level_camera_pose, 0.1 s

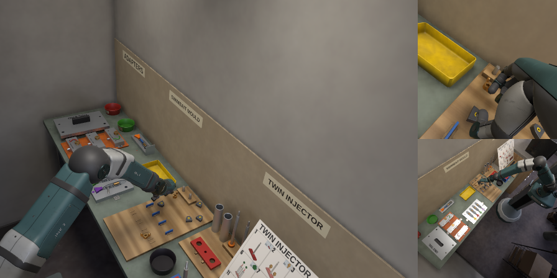R -80 1006 1010, -18 96 20, 74 0 67, 19, tips 17 23 106, 17 70 107, 6 44 74. Base. Camera 1069, 7 57 82, 99 -12 0
R480751502482596520574500567019t500500500i500500500m500500500 B500500500

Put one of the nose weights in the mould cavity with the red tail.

R480757502482597519573500569019
